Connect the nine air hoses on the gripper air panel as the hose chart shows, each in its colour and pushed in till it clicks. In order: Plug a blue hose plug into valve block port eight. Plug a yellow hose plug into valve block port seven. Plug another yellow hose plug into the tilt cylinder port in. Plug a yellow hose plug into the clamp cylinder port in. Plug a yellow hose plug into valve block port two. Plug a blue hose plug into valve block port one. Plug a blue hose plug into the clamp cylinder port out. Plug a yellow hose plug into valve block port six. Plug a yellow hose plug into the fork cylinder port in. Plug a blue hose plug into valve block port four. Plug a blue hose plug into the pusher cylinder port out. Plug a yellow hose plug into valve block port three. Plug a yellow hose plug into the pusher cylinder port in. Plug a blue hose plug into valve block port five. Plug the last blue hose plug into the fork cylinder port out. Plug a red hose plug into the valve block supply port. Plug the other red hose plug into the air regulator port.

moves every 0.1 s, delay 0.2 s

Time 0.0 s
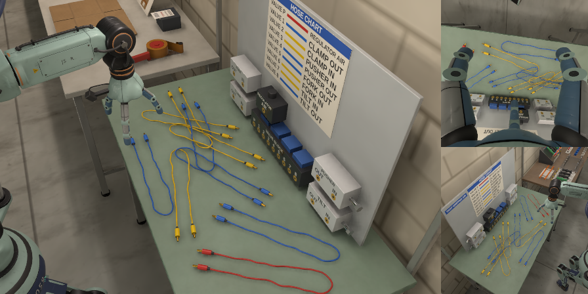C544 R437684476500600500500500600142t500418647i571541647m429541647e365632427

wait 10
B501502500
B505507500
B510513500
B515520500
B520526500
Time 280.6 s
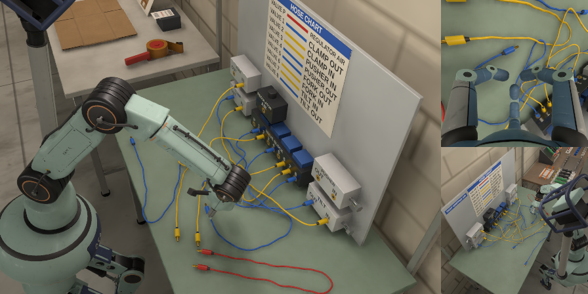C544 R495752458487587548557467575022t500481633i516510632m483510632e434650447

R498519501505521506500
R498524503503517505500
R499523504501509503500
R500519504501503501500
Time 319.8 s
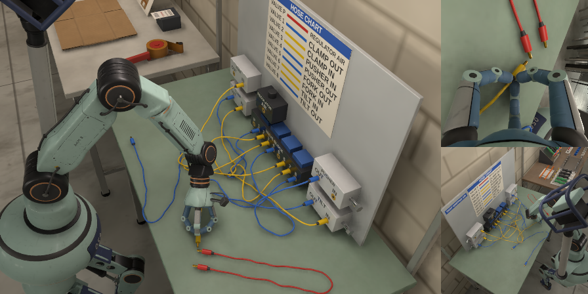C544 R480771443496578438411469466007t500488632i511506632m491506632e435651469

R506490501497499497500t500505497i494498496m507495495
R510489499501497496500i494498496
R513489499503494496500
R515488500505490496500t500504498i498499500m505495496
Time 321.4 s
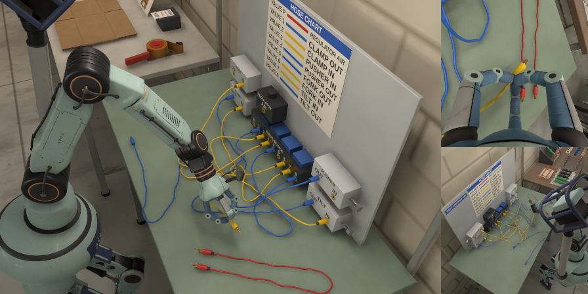C544 R505752441546576454442486420002t500490633i506503630m492506633e419639462

R519491497500483498500t500507495i495497497m509493492
R519491497500483499500t500506496i496498498m508493493
R520491498499484499500
R520491498499484498500
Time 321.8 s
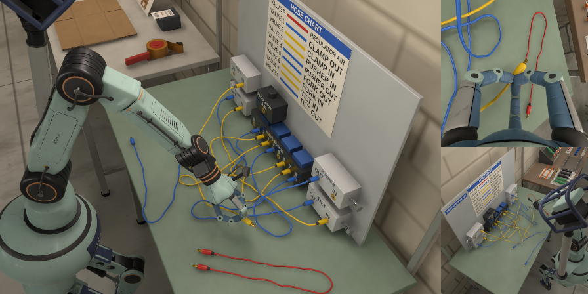C544 R513748441557575466461489409002t500490633i506503630m492506633e418638459

R521491498499483498500
R521490498498483498500m509493493
R520491498498484499500m508493493
R517493498498486500500
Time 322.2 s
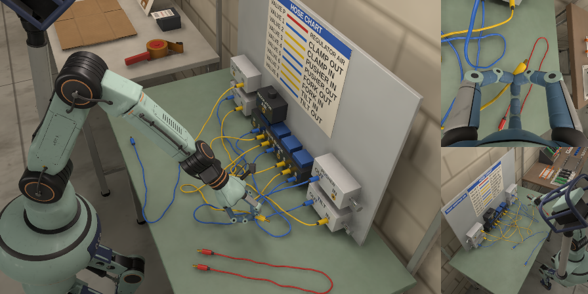C544 R523744440565574482488487402002t500490633i506503630m492506633e419639456

R515494499498489499500
R515493500498489498500
R517493499498487498500
R520493498497485498500
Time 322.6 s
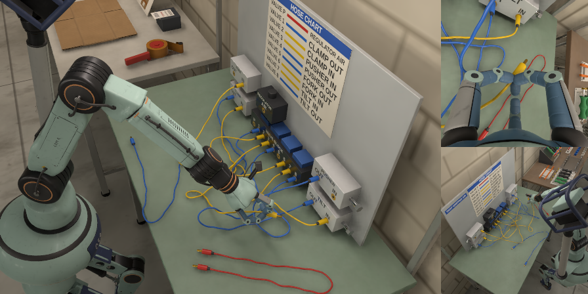C544 R530741440568573493508484402002t500490633i506503630m492506634e421640454

R521493499497485499500
R521493499496485499500
R522494500496485499500
R522495500496486498500
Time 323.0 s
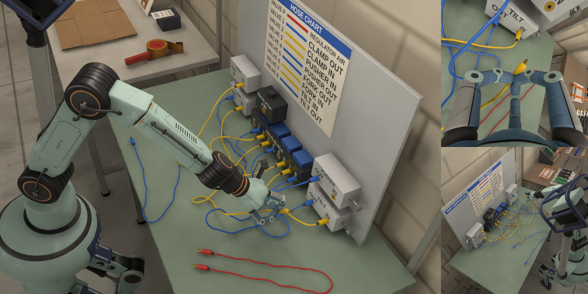C544 R538738440570571505528479406002t500490633i506503630m492506634e425643451

R522495500496486498500
R523495501496487498500
R524496501496488498500
R525498502496489497500
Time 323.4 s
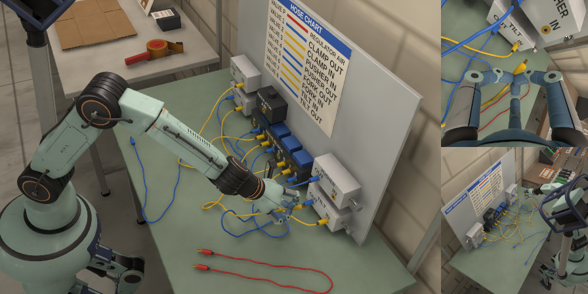C544 R548736440569571515547472416002t500490633i506503630m492506634e431648448

R524500503497492497500
R521500504498495497500
R517501504499497498500
R512502504500498498500
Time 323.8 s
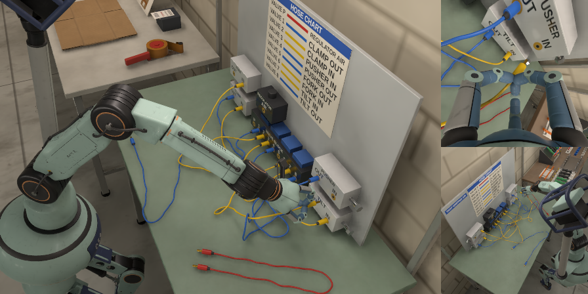C544 R558735441568570522558466426002t500490633i506503630m492506634e439654446

R508502503
R505501501
hold
hold
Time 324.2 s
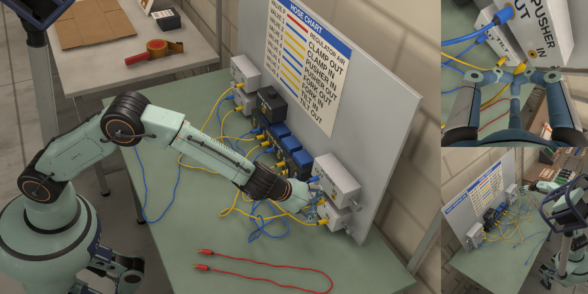C544 R564736443569568524560464429002t500490633i506503630m492506634e443659446

R500500500
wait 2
R501498502i497499498m507494494
R502497503t500505497i497499499
R502496503499500500500i498499499
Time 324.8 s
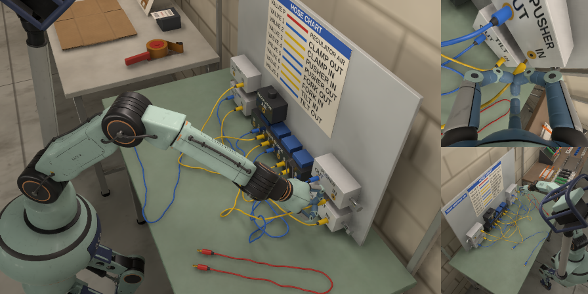C544 R564736443569568524560464429002t500490633i506503630m492506634e443659446

R502496503m507494495
R502495504
R502495503
R503498502
